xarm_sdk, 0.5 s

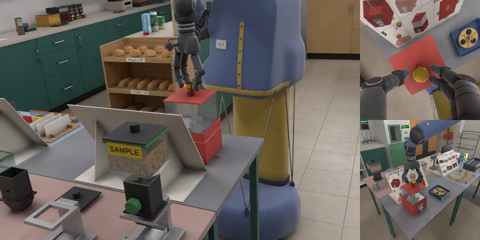R 684 154 275, 0 -1 -100, -35 -94 1, 48, tips 0 -36 177, 15 34 178, -15 34 178. Base. Camera 1725 965 654, -71 -60 -36, -61 78 -9
arm.set_servo_cartesian([684.2, 154.0, 275.0, 179.6, -0.2, -20.2])
arm.set_gripper_position(267)
arm.move_thumb(0.0, -36.3, 176.7)
arm.move_index(15.2, 34.3, 178.1)
arm.move_middle(-15.2, 34.0, 177.7)
base.move(0.0, 0.0, 0.0)

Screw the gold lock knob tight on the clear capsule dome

arm.set_servo_cartesian([683.7, 154.3, 275.9, 179.7, -0.2, 6.4])
arm.set_gripper_position(90)
arm.move_thumb(0.0, -23.6, 175.7)
arm.move_index(15.2, 21.9, 178.2)
arm.move_middle(-15.2, 23.2, 177.2)
